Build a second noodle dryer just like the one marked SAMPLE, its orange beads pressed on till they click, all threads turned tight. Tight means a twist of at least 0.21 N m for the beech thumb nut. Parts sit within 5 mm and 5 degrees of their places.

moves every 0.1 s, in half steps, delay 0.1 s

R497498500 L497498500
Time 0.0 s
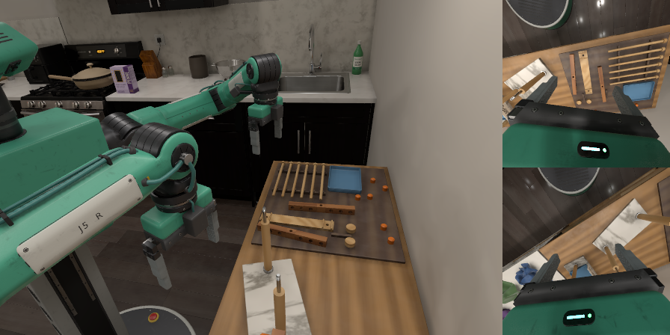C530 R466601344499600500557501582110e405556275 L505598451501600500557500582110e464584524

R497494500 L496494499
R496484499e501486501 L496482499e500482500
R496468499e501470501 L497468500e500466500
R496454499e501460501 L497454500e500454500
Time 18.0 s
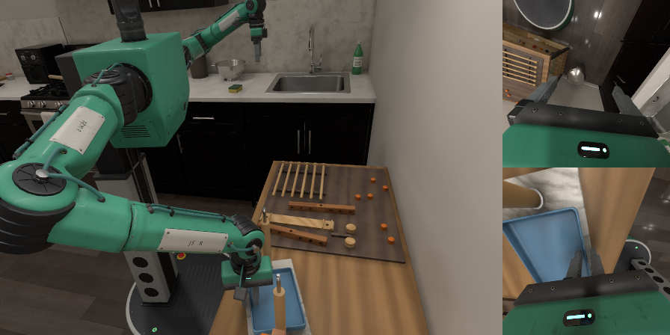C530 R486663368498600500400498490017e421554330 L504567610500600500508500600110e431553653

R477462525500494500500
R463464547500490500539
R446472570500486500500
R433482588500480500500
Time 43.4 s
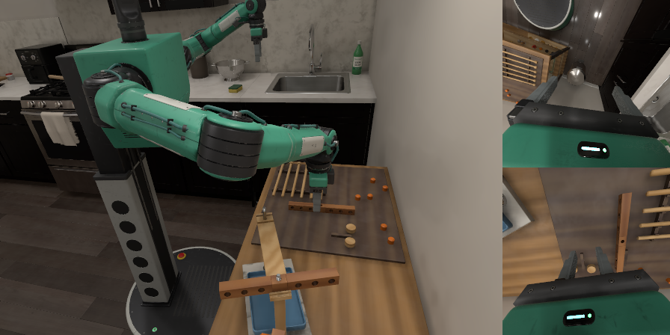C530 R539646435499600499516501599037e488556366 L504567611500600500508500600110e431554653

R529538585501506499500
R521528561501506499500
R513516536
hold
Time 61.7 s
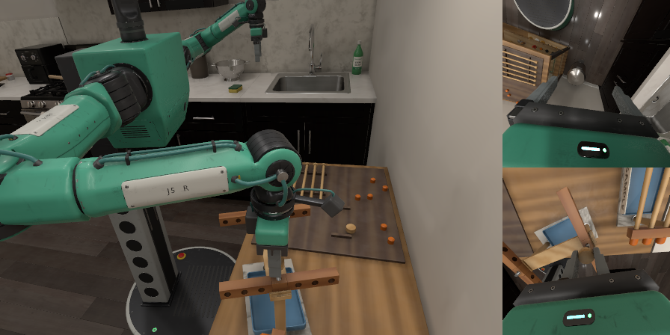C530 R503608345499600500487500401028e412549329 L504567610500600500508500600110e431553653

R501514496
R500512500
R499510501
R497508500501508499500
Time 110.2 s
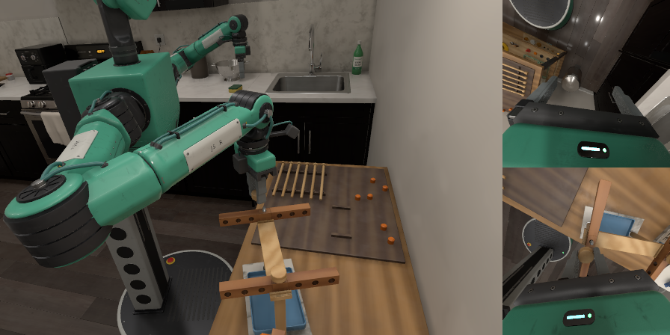C530 R495606395500600500547500412029e432560328 L484584614500600500498500600110e407570650

hold
hold
hold
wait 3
R504500496
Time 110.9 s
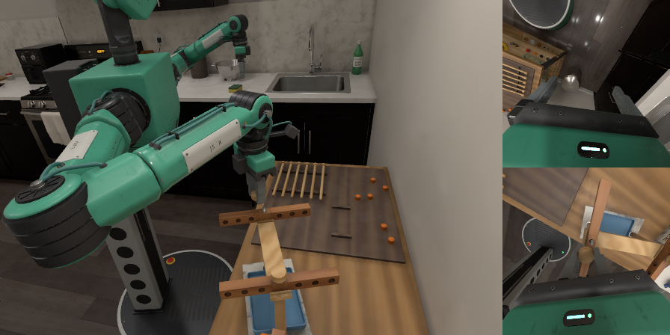C530 R495606395500600500546500411029e432560328 L484584614500600500498500600110e407570650

R508504491
R511508491
R512510492
R511512494
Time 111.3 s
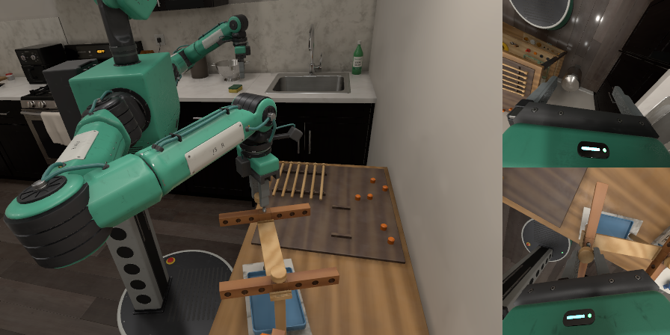C530 R497608394499600500547500411029e432560328 L484584614500600500498500600110e407570650

R507514495
R501514499500498500500
R499512499
R497510500
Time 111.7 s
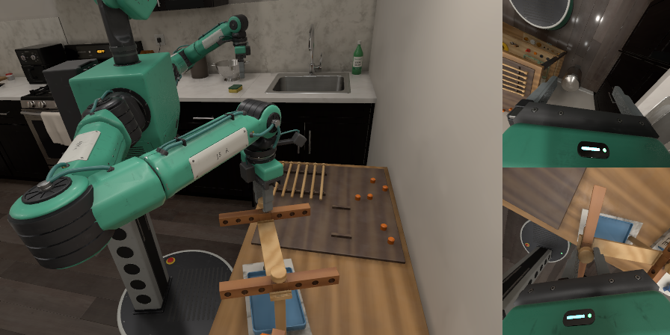C530 R499611393499600500547501412029e433560328 L484584614500600500498500600110e407570650

R499510499500510500500
R499504499500550500500
R500500500501594499500
R500500500501618499500e499492501
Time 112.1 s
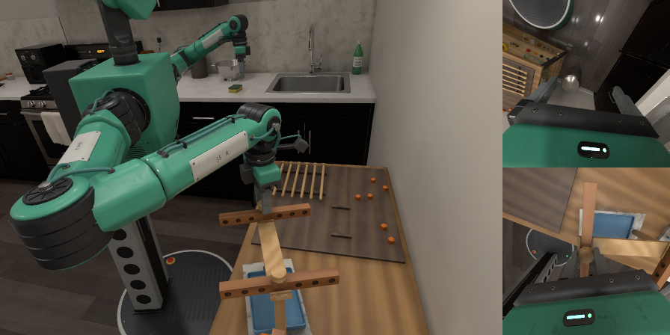C530 R498612393499600500514500401029e433561328 L484584614500600500498500600110e407570650

R499500499501624499500
R499500499500622500500
R499500499501622501500
R499500499501624499500
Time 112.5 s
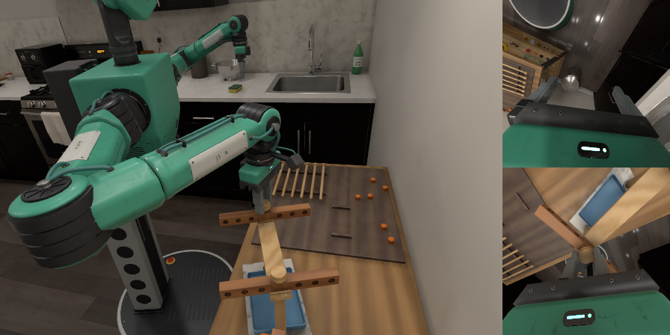C530 R498612393499600500441500419029e433560328 L484584615500600500498500600110e407570650

R499500499501624499500
R499500499501622499500
R499500499501624499500e501496501
R499500499500624500500
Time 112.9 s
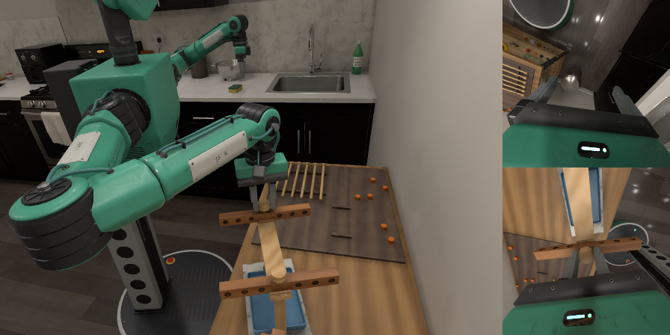C530 R499612393500600500400500507029e433561328 L484584615500600500498500600110e407570650

R499500499503624500500
R499500499503624500500
R497500497500624500500e500492500
R497500497500624500500
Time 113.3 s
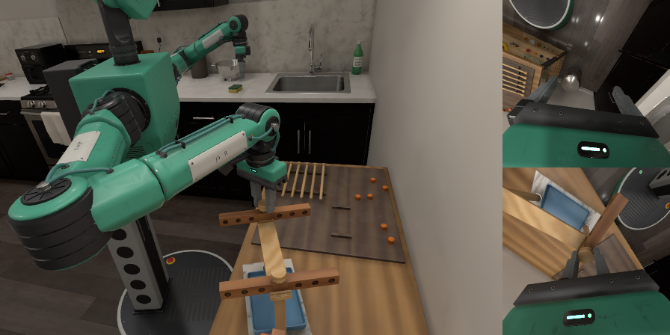C530 R499612393501600500435500576029e432561328 L484584614500600500498500600110e407570650

R497500497501622501500
R497500497503622500500
R496500499501624499500
R497500500503624500500
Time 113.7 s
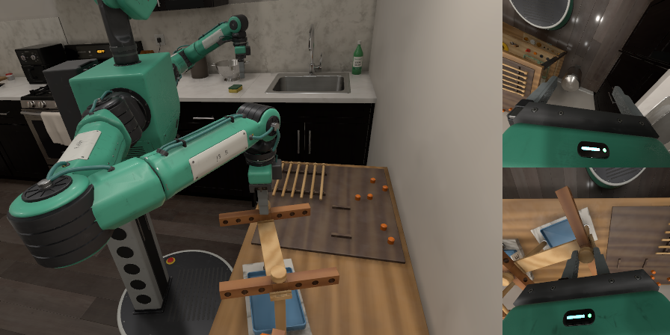C530 R499612393501600499530501595029e433560328 L484584615500600500498500600110e407570650

R497500500503622500500
R497500500503624500500e501494501
R497500500501624499500
R497500500501622499500
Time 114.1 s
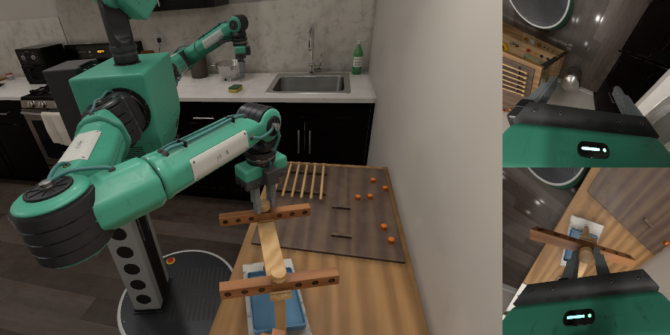C530 R499612393500600499589501546029e433560328 L484584614500600500498500600110e407570650

R497500500501614499500
R497500500501574499500
R497500500501528499500
hold
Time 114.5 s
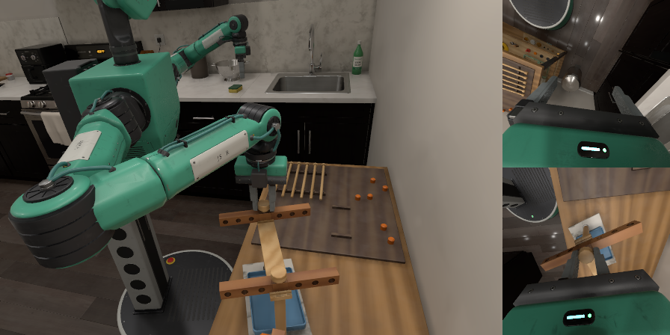C530 R498612393499600499598501483029e433560328 L484584614500600500498500600110e407570650

hold
R499500499500500500510
R499500499500500500509
hold
hold
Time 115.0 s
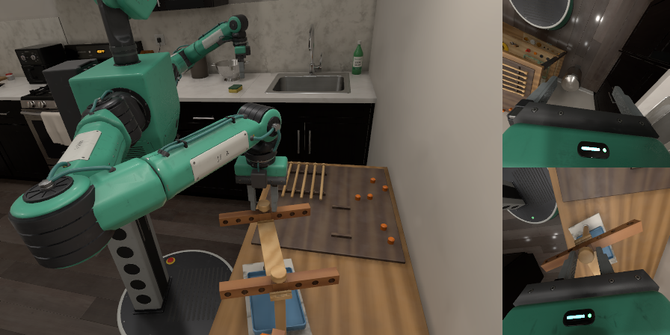C530 R499613393499600499598501483038e433560328 L484584614500600500498500600110e407570650

R497498500500492500500
R497498500500454500500
R499498501500412500500e500492500
R499498499500392500500
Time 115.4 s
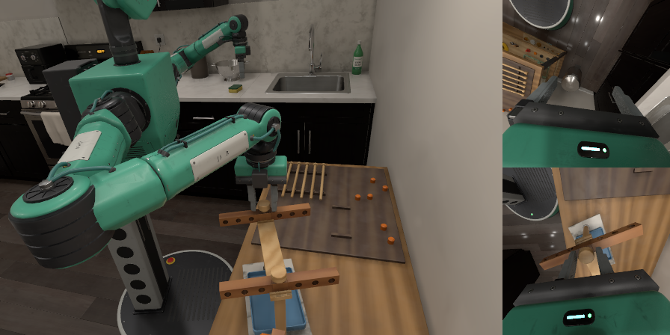C530 R498613393499600499600501496038e433560328 L484584614500600500498500600110e407570650

R499498499499388499500
R499500499500386500500
R499500499500386500500
R499498499500388500500
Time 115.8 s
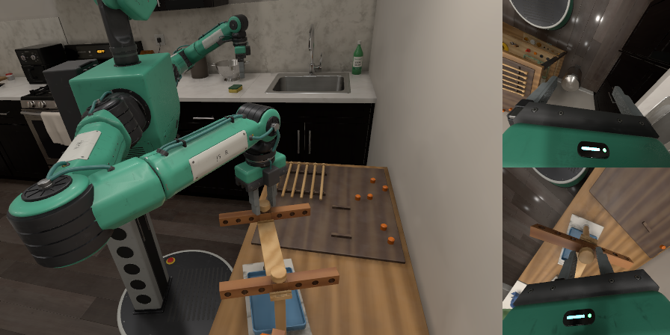C530 R499613393500600500572500569038e433560328 L484584614500600500498500600110e407570650

R497498500499386499500
R497498500499386499500e501496501
R497498500499386499500
R497498500499386501500
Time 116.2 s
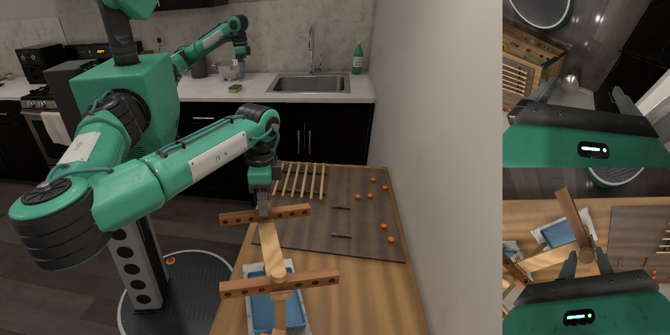C530 R499613393501600500498500600038e432560328 L484584614500600500498500600110e407570650

R497500500499388501500
R499500499500388500500
R499500499499386499500e501498501
R499498499499386499500
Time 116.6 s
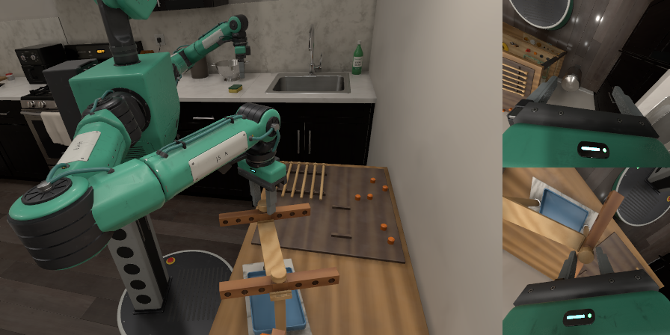C530 R499613393500600500425500566038e432561328 L484584614500600500498500600110e407570650

R497498500500386500500
R497500500500386500500
R499498499499386499500e501496501
R499498499499388499500
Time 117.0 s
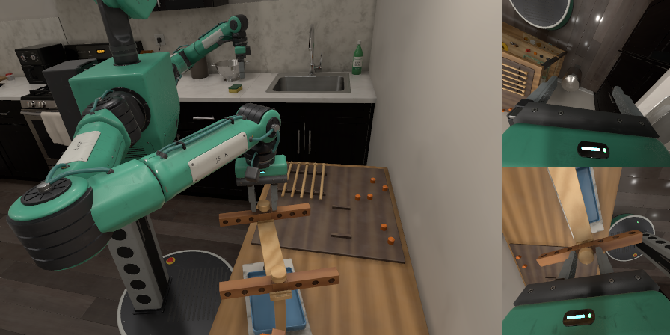C530 R499613393500600501401500490038e432561328 L484584614500600500498500600110e407570650

R497498500500386500500
R497500500500386500500
R499498499499386499500
R499498499499386499500e506498502
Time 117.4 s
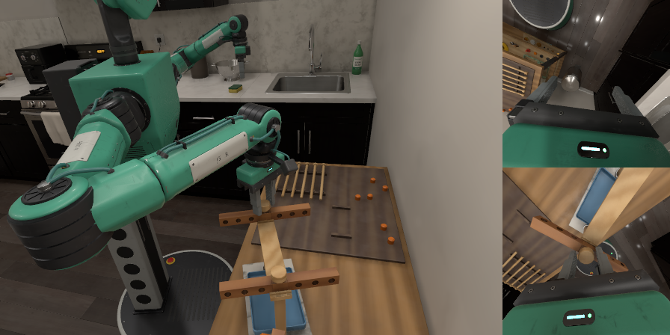C530 R499613393499600501449500414038e433561328 L484584614500600500498500600110e407570650

R497498500500386500500
R497500500500386500500
R499500499500394500462
R499498499500434500500
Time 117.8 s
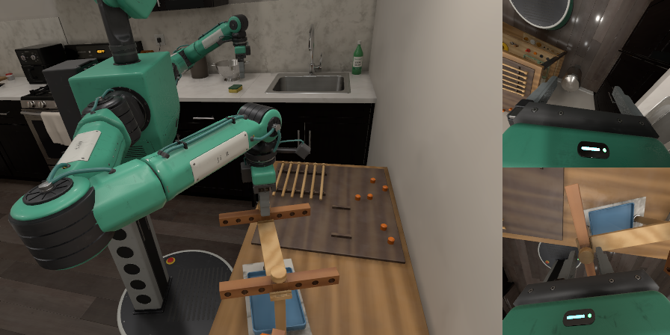C530 R498613393499600500528501404037e433561328 L484584614500600500498500600110e407570650

R499498499500474500500
hold
R499498499500508500500e501492501
R499498499500550500500e500492500
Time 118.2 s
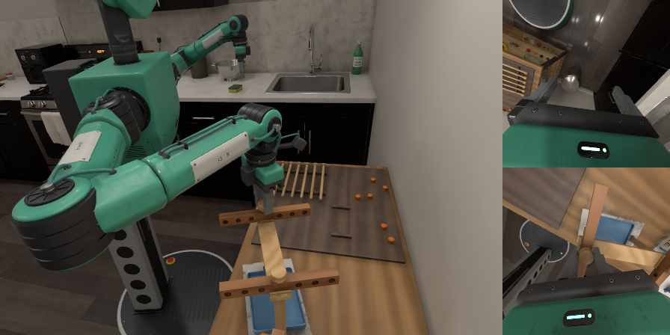C530 R499613393499600500547501412029e433561328 L484584614500600500498500600110e407570650

R499498499500596500500
R499498499500620500500
R499498499501624499500
R499498499501624499500
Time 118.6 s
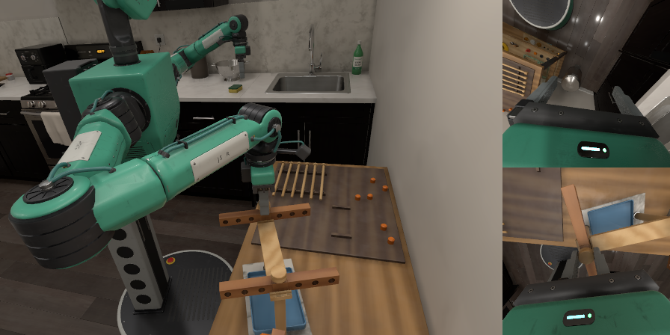C530 R499613393499600500492500400029e433561328 L484584614500600500498500600110e407570650

R497498500500622500500e500496500
R497498500500622500500
R497498500501622499500
R499498499501624499500
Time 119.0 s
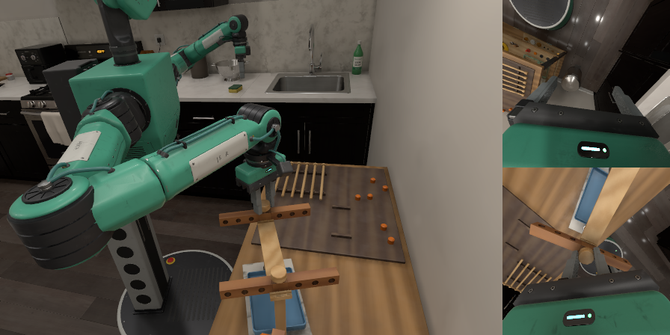C530 R499613393500600500411500453029e433561328 L484584614500600500498500600110e407570650

R499498499501624499500e501498501
R499498499501624499500
R499498499501622499500
R499498499503624500500
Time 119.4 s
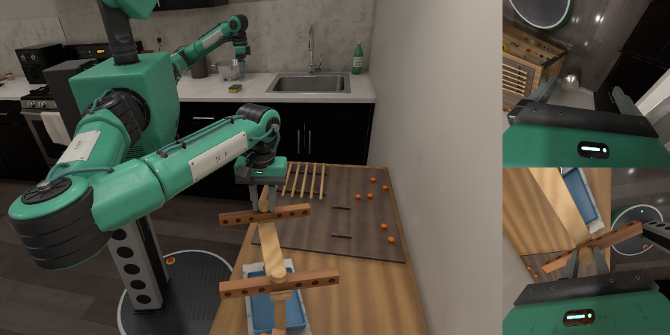C530 R499613393500600500408500540029e433561328 L484584614500600500498500600110e407570650

R499498499501624499500e503494503
R499498499500622500500
R499498499501622501500
R499498499501624499500
